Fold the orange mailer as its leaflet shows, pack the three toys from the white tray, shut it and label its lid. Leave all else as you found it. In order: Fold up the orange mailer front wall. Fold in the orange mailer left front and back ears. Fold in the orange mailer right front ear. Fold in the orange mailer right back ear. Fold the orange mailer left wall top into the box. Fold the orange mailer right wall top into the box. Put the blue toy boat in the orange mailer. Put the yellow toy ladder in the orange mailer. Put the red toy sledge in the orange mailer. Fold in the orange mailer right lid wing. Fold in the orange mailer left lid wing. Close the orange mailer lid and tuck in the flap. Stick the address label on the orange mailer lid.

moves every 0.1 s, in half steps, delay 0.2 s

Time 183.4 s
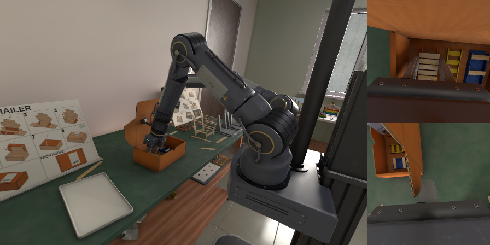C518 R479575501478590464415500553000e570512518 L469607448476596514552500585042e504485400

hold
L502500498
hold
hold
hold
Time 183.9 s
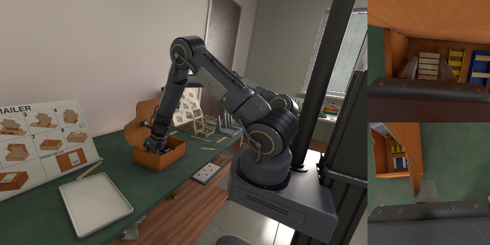C518 R479575501478590464415500553000e570512518 L469610448476596514552500585048e504487402

hold
hold
L502498496
hold
L500500498
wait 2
L507450495
L513400490502500500538
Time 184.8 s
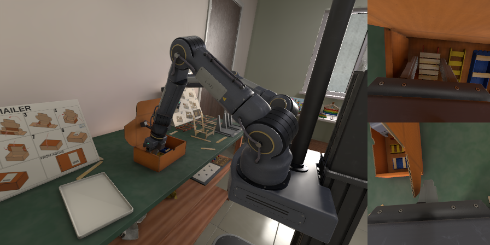C518 R479575501478590464415500553000e570512518 L468610448476596514552500585048e503487402

L516384486
L518394482500508500500
L521428471496542500500
L519464457492578499540
L512484452492594497533
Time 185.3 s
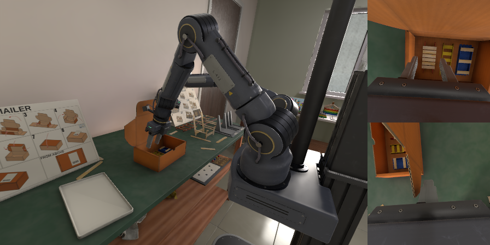C518 R479575501478590464415500553000e570512518 L472587445476596516555500584051e510473388

L507492457494600497500
L498500470494598497500
L488504481492598499500e450554454
L485508490492598499500
L485514492494592499500
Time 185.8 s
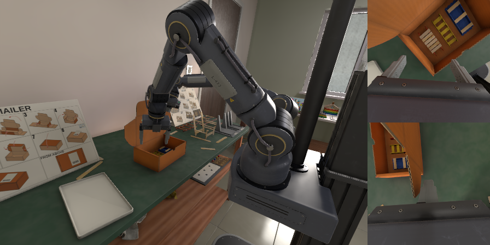C518 R479575501478590464415500553000e570512518 L474582435495598522599502516098e502477365

L489532493496566498500
L493550495498538500500
L498548498500516500500
L500536502
L502518502
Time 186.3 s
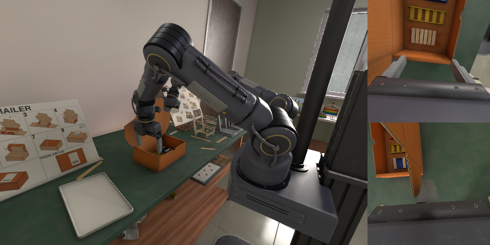C518 R479575501478590464415500553000e570512518 L470590432509598515586500449098e491491362

L504518498
hold
hold
R526498495
R549498488
